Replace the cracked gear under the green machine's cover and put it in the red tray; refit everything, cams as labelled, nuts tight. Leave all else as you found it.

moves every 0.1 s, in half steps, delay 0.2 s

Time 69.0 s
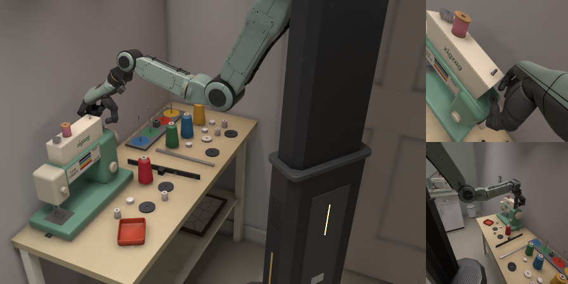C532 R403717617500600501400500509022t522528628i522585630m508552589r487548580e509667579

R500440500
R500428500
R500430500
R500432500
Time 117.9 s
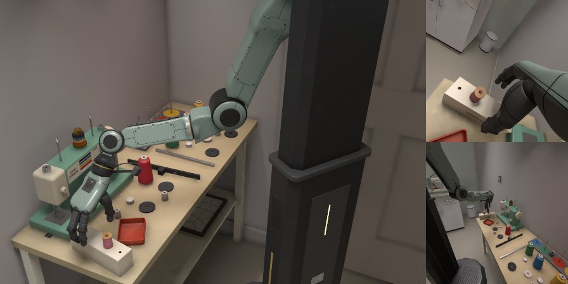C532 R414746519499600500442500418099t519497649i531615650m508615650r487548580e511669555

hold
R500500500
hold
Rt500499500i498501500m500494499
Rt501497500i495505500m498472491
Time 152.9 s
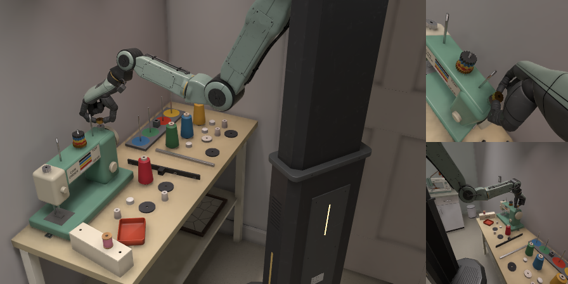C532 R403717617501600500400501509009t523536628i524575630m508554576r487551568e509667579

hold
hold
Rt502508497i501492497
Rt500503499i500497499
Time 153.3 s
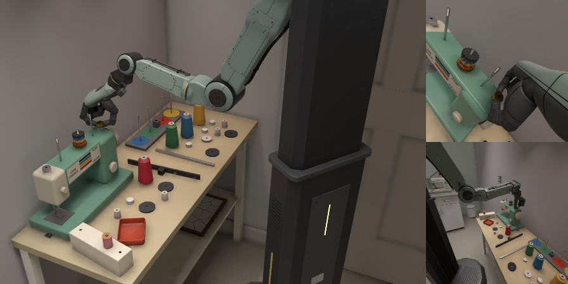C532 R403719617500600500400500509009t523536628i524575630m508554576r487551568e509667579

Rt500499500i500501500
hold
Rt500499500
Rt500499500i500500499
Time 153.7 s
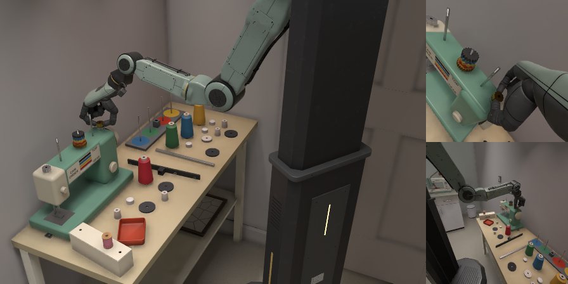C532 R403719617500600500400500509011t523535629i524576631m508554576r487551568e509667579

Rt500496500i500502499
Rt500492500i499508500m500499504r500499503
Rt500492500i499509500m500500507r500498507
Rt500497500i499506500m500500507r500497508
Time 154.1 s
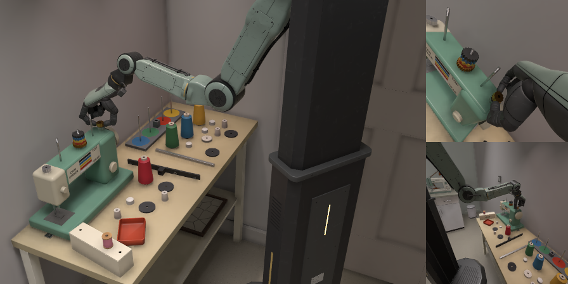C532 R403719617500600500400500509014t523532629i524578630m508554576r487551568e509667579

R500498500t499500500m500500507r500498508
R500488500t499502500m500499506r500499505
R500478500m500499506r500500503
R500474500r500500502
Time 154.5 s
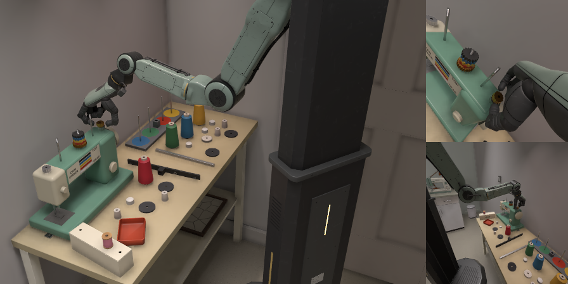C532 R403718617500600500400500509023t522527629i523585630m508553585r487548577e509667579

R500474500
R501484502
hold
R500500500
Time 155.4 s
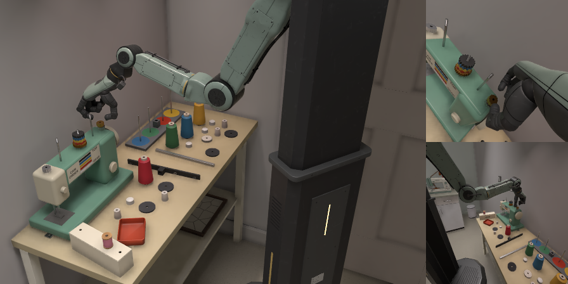C532 R403713617500600500400500509021t522528629i523585630m508552590r487548580e509666579

R499448498500498500500t500497500i499502501
R494456487498494501500t500495500i499504500
R488468474498492501500
R482482461501488502500
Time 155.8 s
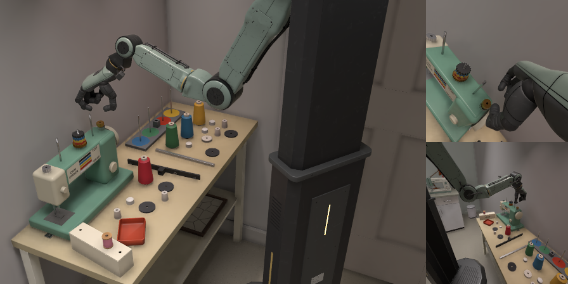C532 R403703617500600500400500508022t522528629i523585630m508552590r487548580e507666580

R477494451501486504500i500501500
R476500449499484502500
R476500449499484502500
R477500451499484504500
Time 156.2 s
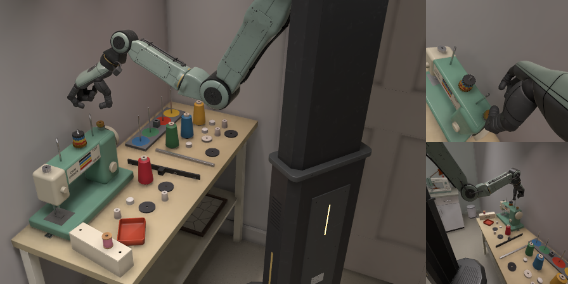C532 R399698609498600500400498500028t522523629i522589630m508552590r487548580e505665578

R477502451499484504500
R479502450499486502500
R479508452499486502500
R487524470
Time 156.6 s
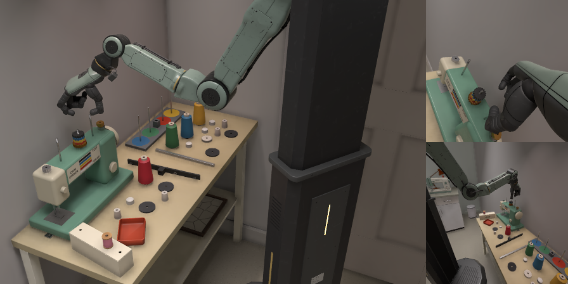C532 R394698599496600500401496489028t522523629i522589630m508552590r487548580e503664576

R495540491
R500548500
R500546500
R502540499
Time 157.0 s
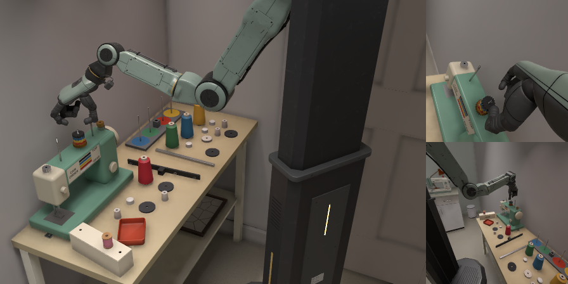C532 R390704590495600499402495481028t522523629i522589630m508552590r487548580e502664574

R502530499
R500516500
hold
hold
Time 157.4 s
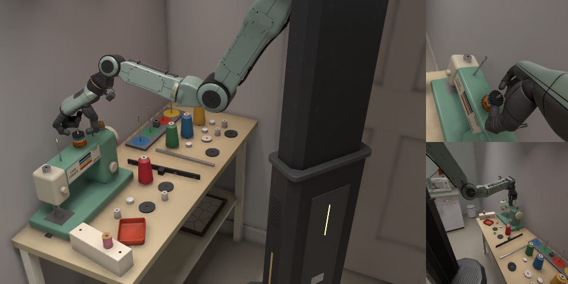C532 R391713590495600499402495481028t522523629i522589630m508552590r487548580e503665574

Rt500502500i500499500
R500500500500498500500t500505500i500495500
Rt500509500i501492500
Rt500511500i501490501
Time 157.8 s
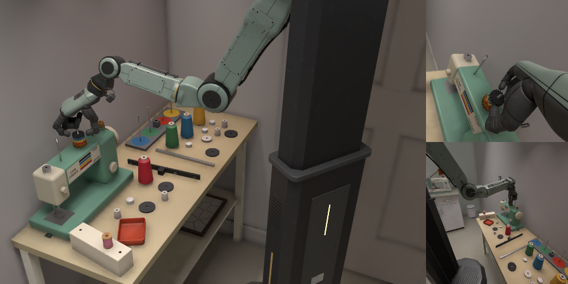C532 R390713590495600499402495481027t522524629i522589630m508552590r487548580e503665574

Rt500501500i500499500
Rt500501499i500499499m500500498r500500498
Rt501504497i501495496m500499496r500500496
R500500500t501506497i501493497
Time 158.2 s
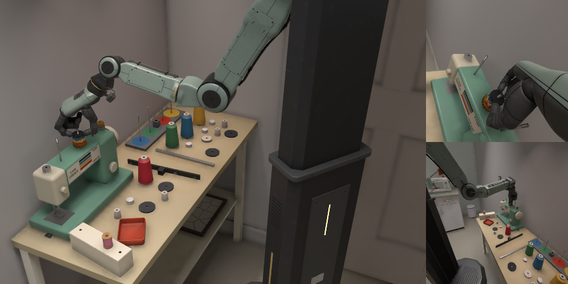C532 R390713590495600499402495480019t522529629i523583631m508552590r487548580e503665574

Rt501507498i501491498m500500496r500500496
Rt501508498m500500496r500500497
Rt501509498m500500496r500500497
Ri501492497m500500496r500501497
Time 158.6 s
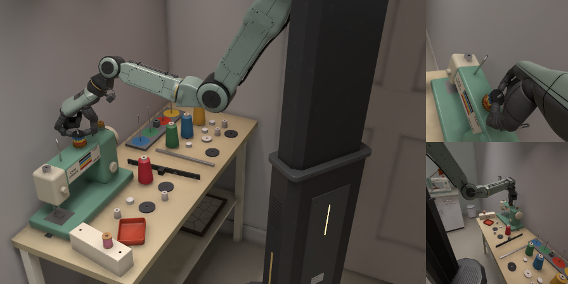C532 R390713590495600499402495480018t522530628i523581630m508552585r487548575e503665574

Rm500500496r500501497
hold
R500498500m500500497r500501497
R500492500
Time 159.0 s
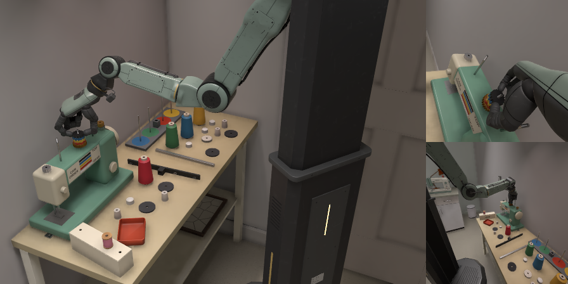C532 R390713590495600499402495480017t522530629i523581630m508552580r487549571e503665574

R500478500m500501498r500501498
R500468500r500501498
R500476500
Rm500501499r500501499
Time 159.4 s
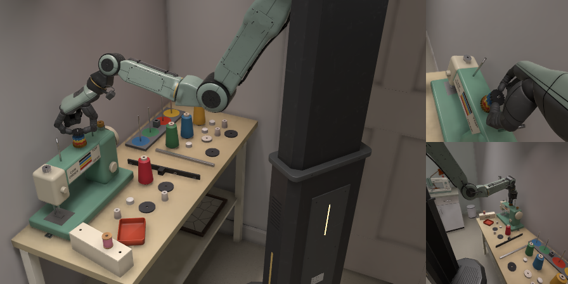C532 R390710590495600499402495480017t522530629i523581630m508552577r487550568e503665574

hold
hold
R500488500
R499478498500502500500
R492482479500510500500
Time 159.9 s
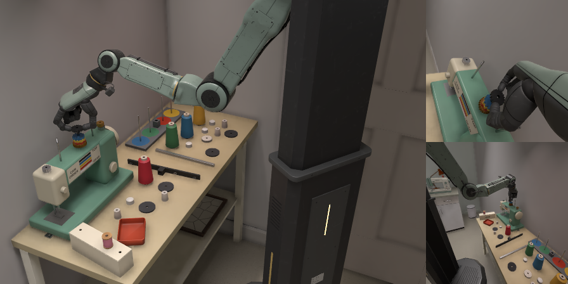C532 R390708590495600499402495480018t522530629i523581630m508554576r487551567e502665574

R484492459500516500500
R481500449500518500500
R481508449500516500500
R482520455500514500500
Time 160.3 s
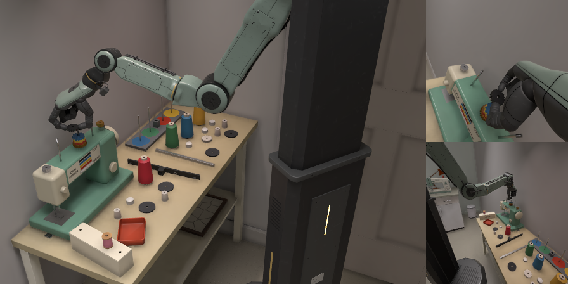C532 R388704585495600499401495489018t522530629i523581630m508554576r487551567e502665572

R485528465501512502500
R492538481501508502500
R498546494
R501548498500500500500
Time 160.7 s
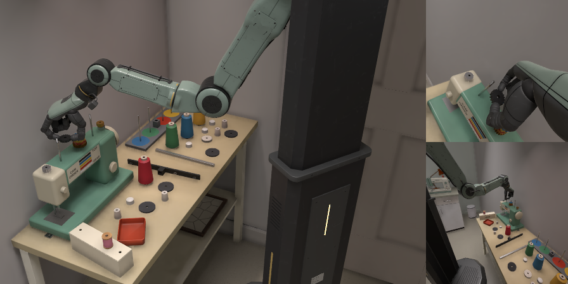C532 R384709576495600500400495499018t522530629i523581630m508554576r487551567e502665567

R502546499
R500540500
R500530500t500506498i501494498
R500514500t500502499i500498499
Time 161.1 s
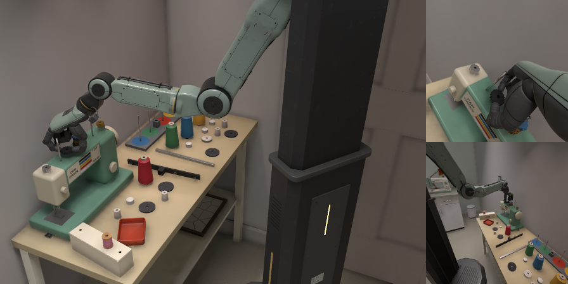C532 R384720575495600500400495500018t522530629i523581630m508554576r487551567e502666566

Rt500499500i500501500
hold
R500502500t500498500
Rt500498500i500500499
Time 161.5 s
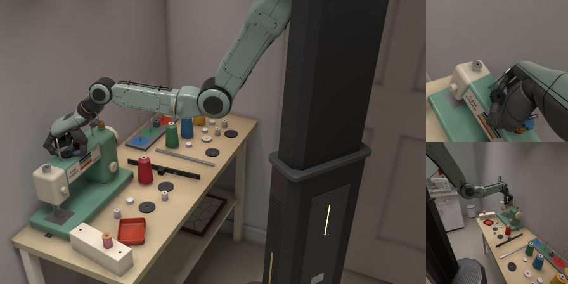C532 R384723575495600500400495500019t522530628i523583630m508554576r487551567e502666566

Rt500496501i500502500
Rt500493501i499507500m500499504r500499504
Rt500492501i499507500m500498508r500497507
Rt499493501i499504500m500498509r500498509
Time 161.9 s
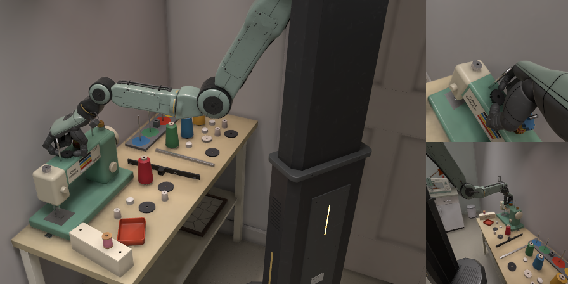C532 R384723575495600500400495500022t522528628i523585630m508554576r487551567e502666566

Rt500495501m500500507r500498507
Ri500499500m500501506r500500505
Rr500500503
Rr500500502
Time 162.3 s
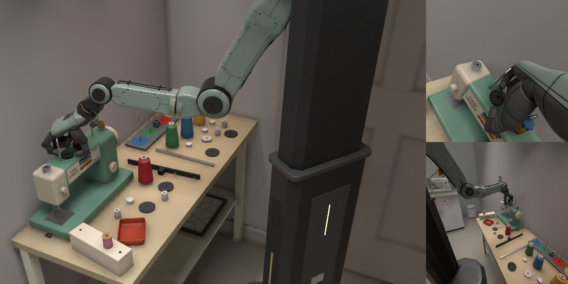C532 R384723575495600500400495500031t522521628i522590630m508552586r487548577e502665566

Rt500499500m500500501
R502500501m500500501
R502484501t499500501
R500466500
R500450500t500502500
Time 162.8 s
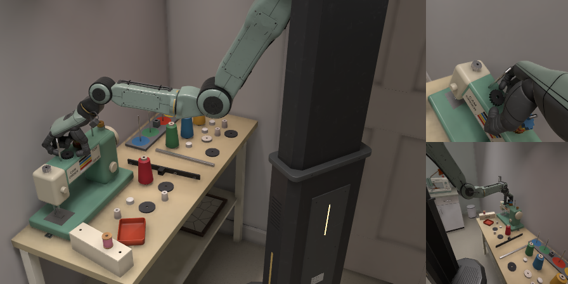C532 R384722575495600500400495500031t522520628i522589630m508552589r487548579e502666566

R501448502500498500500t500502499
R508460519500492500500
R513478538500488500500t500501500
R519490549500484500500
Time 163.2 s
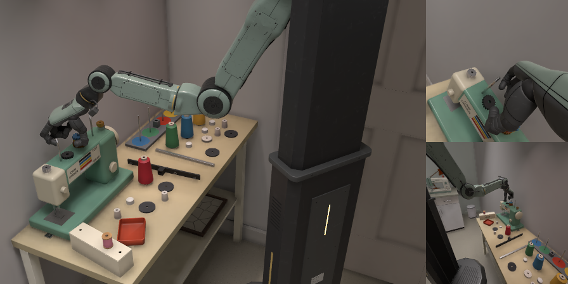C532 R385712576494600500400494498030t522522629i522589630m508553590r487548579e502666567

R520498553500482500500
R519506549500482500500
R515516537499486498500
R508522521499492498500
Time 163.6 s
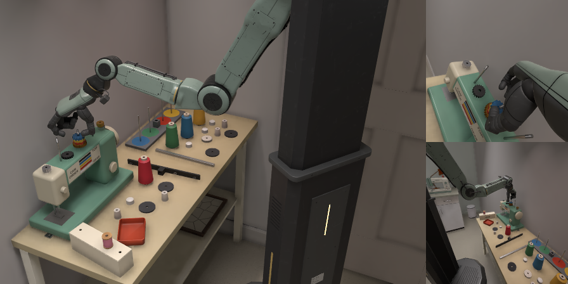C532 R389710587494600499401494486029t522523629i522589630m508553590r487548579e503665571

R502524508
R501516502
hold
hold
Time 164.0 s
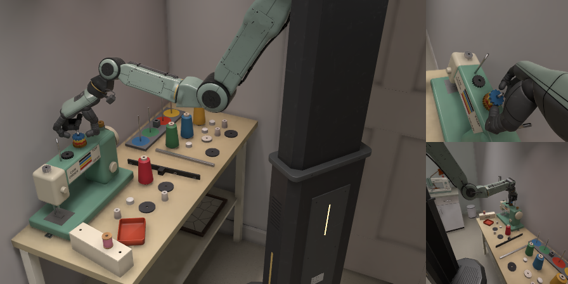C532 R390715591495600499402495480029t522523629i522589630m508553590r487548579e503665574

Rt500501500i500498500
Rt501504500i501495500
Rt501508500i501492500
Rt500510500i501490501
Rt500507500i500499500
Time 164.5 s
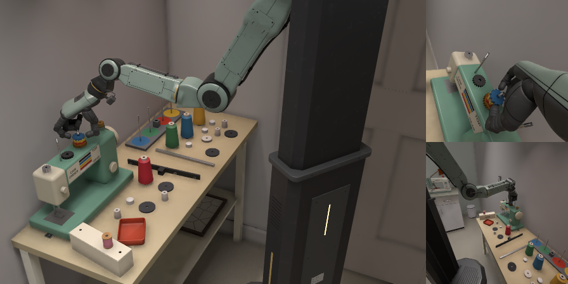C532 R390715591495600499402495481025t522525629i522586630m508553590r487548579e503665574

Rt500500499i500499499m500500499
Rt501503498i501496497m500500496r500500497
Rt501505497i501491496r500500496
Ri501493497m500500496
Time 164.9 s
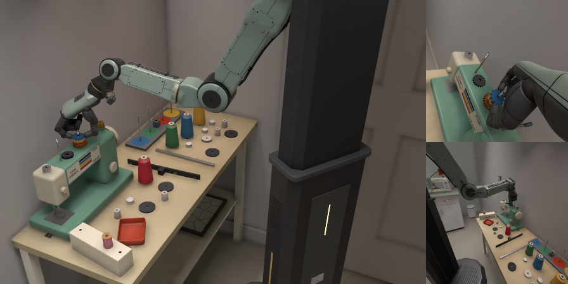C532 R391715591495600499402495481019t522530629i523583630m508553589r487548579e503665574

Rt500508498i501491498m500500496r500500497
R502500499m500500496r500500497
Rm500500496r500500497
Rt501508497m500500496r500501497
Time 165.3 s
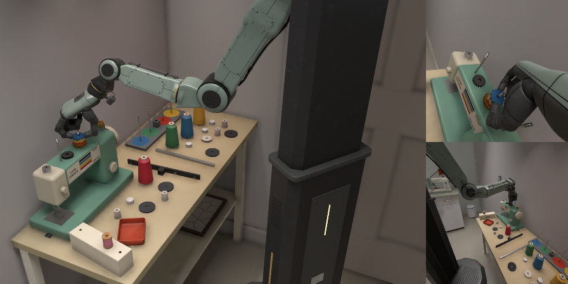C532 R390715591495600499402495481018t522530628i523581630m508553584r487548575e503665574

Rm500500496r500501497
R500498500
R500494500m500501497r500501497
R500482500
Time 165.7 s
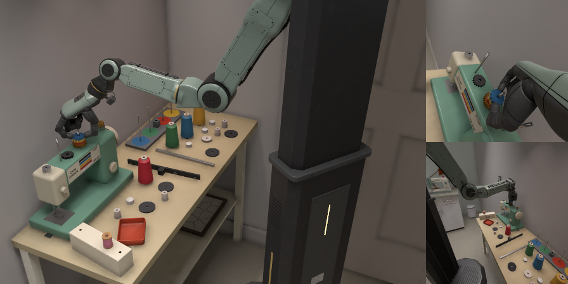C532 R390715591495600499402495481018t522530628i523582630m508553579r487549571e503665574

R500474500
R500470500t500507498r500502499
R500472500
R500482500
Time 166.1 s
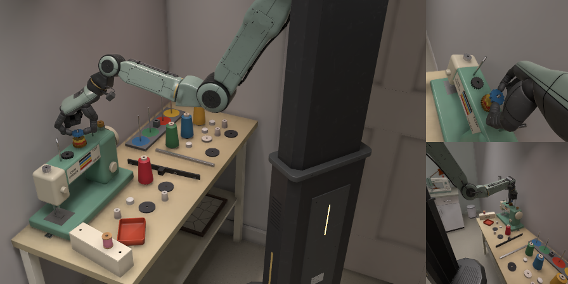C532 R390711591495600499402495481018t523531628i523582631m508554576r487550568e503665574

hold
hold
R500488500
R499478496500502500500
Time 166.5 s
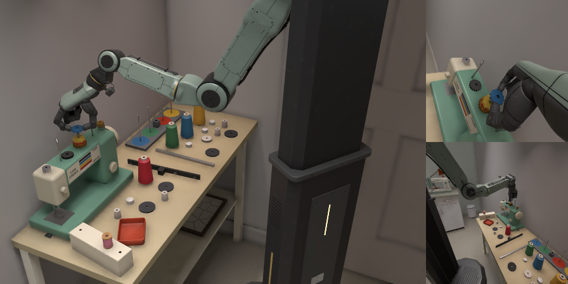C532 R391708591495600499402495481018t523531629i523582631m508554576r487552568e503665574

R489482478500510500500
R479494458500518500500
R477504451500522500500
R477516452500520500500
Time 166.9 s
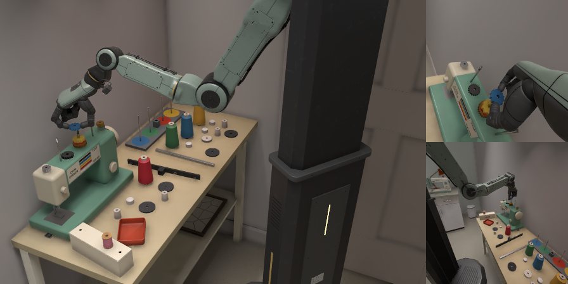C532 R389705587495600499401495486018t523531629i523582631m508554576r487552568e502665573

R484532467500514500500
R490542482501508502500
R498548492
R501548498
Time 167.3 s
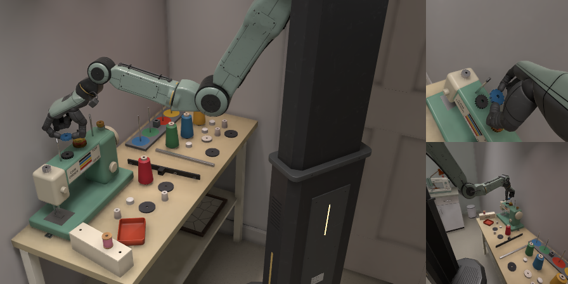C532 R384710579495600500400495499018t523531629i523582631m508554576r487552568e501665568

R500542500
R500532500t500506498i501493497
R500516500t500502499i500497499
Rt500499500i500501500
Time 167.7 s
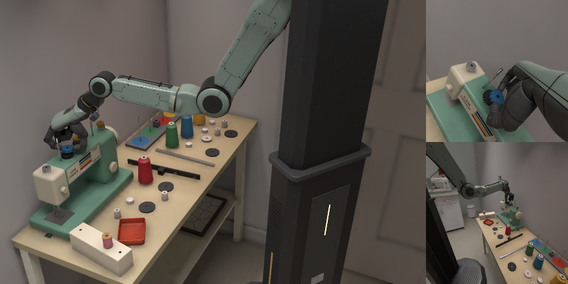C532 R384720578495600500400495500018t523531629i523582631m508554576r487552568e502665567

hold
Rt500499500
Rt500499500i500501500
Rt500496500i500503500
Rt499492500i499507499m500499504r500499503
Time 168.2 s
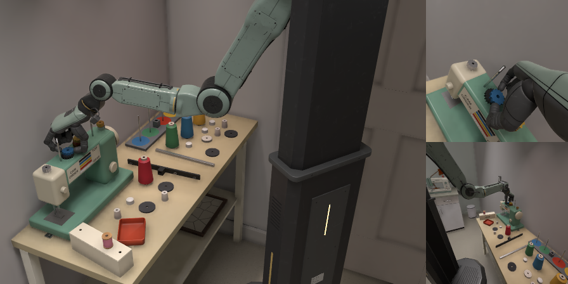C532 R384721578494600500400494500020t523529629i523584631m508554576r487552568e502665567

R501500502t499494500m500499508r500499506
Rt500497500i500503500m500498509r500499506
Rt500501500m500500507r500499506
Rt500501500i500499500m500500505r500498505
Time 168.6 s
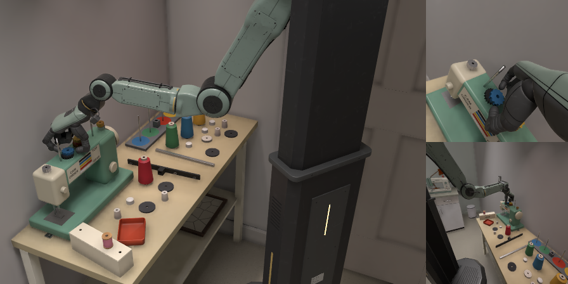C532 R384721578494600500400494500030t522522629i522590630m508552582r487551572e502665567

Rm500501504r500498505
hold
hold
R500480500r500500501
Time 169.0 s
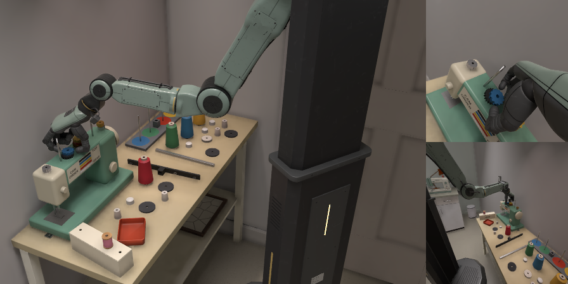C532 R384721578494600500400494500029t522523629i522589630m508552589r487549578e502665567

R501464502
R505460511500496500500
R513466521500490500500
R519480534500484500500
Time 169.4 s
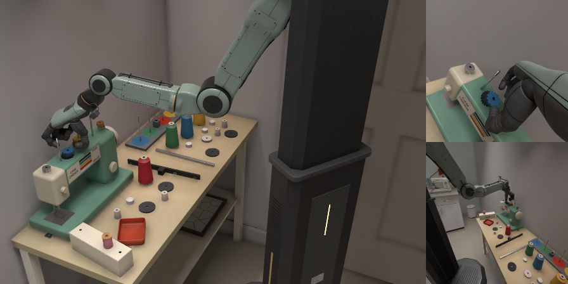C532 R384716579494600500400494499029t522523629i522589630m508553589r487549580e502665567

R522496546499480498500
R522508546499480498500
R517514537500484500500
R510522520500490500500
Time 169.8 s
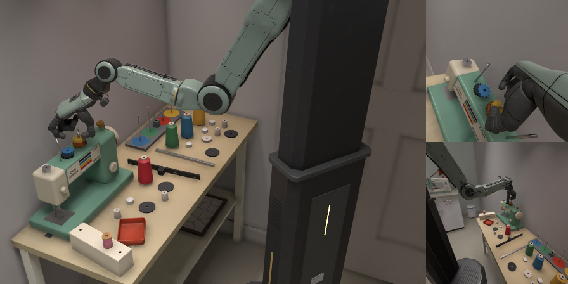C532 R389713587495600499401494487029t522523629i522589630m508553589r487549580e503665571

R504524505
R500514500
hold
R500500500
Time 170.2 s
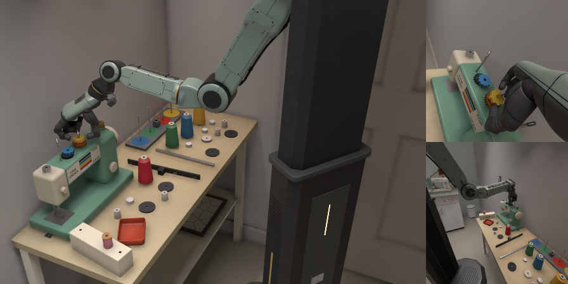C532 R391717591495600499402495480029t522523629i522589630m508553589r487549580e504665574

Rt500501500i500498500
Rt501504500i501495500
Rt501508500i501492500
Rt500510500i501490500
Rt500506500i500499500
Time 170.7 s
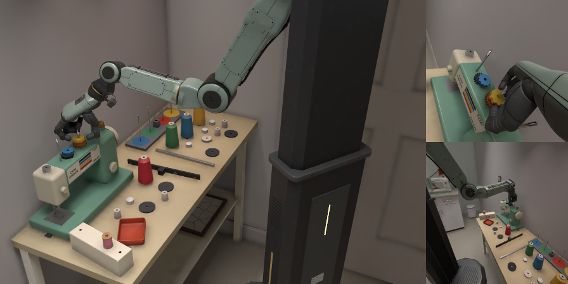C532 R390717591495600499402495480027t522524629i522587630m508553589r487549580e503665574

Rt500500499i500499499m500500499r500500499
Rt501503498i501496498m500500496r500500496
Rt501505497i502492497
Rm500500496r500500496
